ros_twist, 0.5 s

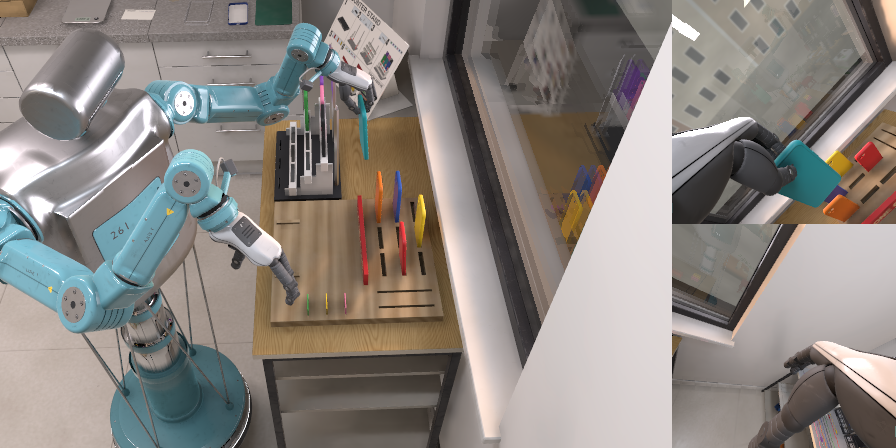R 538 -72 607, 0 0 -100, 100 0 0, 96, tips 15 -12 123, 21 106 124, 4 106 125. L 359 538 477, 8 11 -99, -85 -51 -13, 0, tips 17 -43 122, 21 -56 123, 4 -54 123. Base. Camera 989 -552 1466, -36 56 -75, 84 54 0

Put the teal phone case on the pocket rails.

right_twist: {linear: {x: 0.000, y: 0.000, z: 0.000}, angular: {x: 0.00, y: 0.00, z: 0.00}}
right_gripper: {position: 0.096}
right_thumb: {thumb_x: 0.000, thumb_y: 0.000, thumb_z: 0.000}
right_index: {index_x: 0.000, index_y: 0.000, index_z: 0.000}
right_middle: {middle_x: 0.000, middle_y: 0.000, middle_z: 0.000}
left_twist: {linear: {x: -0.234, y: 0.038, z: 0.037}, angular: {x: 0.10, y: -0.05, z: 0.00}}
left_gripper: {position: 0.000}
left_thumb: {thumb_x: 0.000, thumb_y: 0.000, thumb_z: 0.000}
left_index: {index_x: 0.000, index_y: 0.000, index_z: 0.000}
left_middle: {middle_x: 0.000, middle_y: 0.000, middle_z: 0.000}
cmd_vel: {linear: {x: 0.000, y: 0.000}, angular: {z: 0.000}}
